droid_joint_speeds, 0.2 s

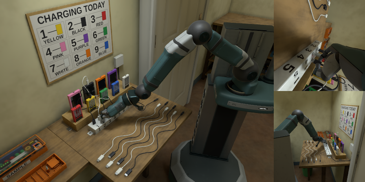R joints 68 48 99 -30 -72, 297 -663 59, -29 -80 -52, 95 -32 -4, 4, tips 18 33 107, 18 58 109, 7 45 64. Torso joints 594. Base. Camera 1011 -327 749, -79 -18 -59, -22 98 0

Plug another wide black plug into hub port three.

[0.01, 0.04, -0.02, -0.03, 0.00, 1.00, 0.000, 0.000, 0.000, 0.000, 0.000, 0.000, 0.000, 0.000, 0.000, 0.000, 0.000, 0.000, 0.00]
